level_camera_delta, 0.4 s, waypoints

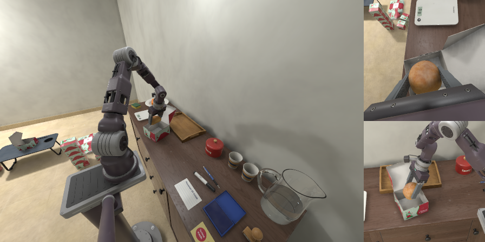R -194 473 738, -29 91 28, 69 0 73, 75. Camera 607, 0 54 84, 100 0 0

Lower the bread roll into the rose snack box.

R494569507500501500499
